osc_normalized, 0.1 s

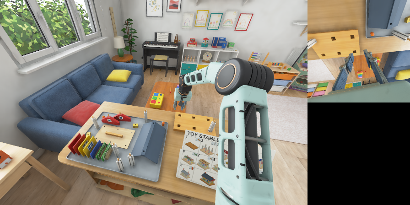R 687 125 222, 29 5 -95, -18 98 0, 40. Base. Camera 3 154 808, 75 17 -63, 22 -98 0

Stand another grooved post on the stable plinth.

[0.000, 0.152, 0.001, 0.009, -0.046, 0.031, 0.42, 0.000, 0.000, 0.000]
